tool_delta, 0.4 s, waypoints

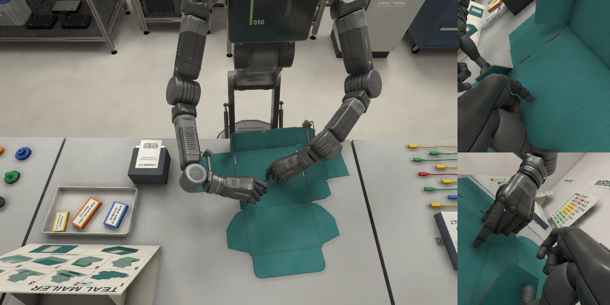R 73 832 333, 49 86 -12, 87 -50 0, 26, tips 17 18 107, 16 75 107, 6 43 74, -10 40 66, -21 40 60. L 169 874 424, -1 100 0, 98 1 17, 52, tips 16 0 124, 14 -91 125, 6 -44 72, -10 -41 65, -21 -39 58. Base. Camera 1740, -1 86 51, 100 2 0

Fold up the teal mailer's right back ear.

R509515542500500500501t499499500i499500500m500500501r500500500l501499500 L503503514499500500499t499498500i501499500m500500500r500500499l500500500 B500500500
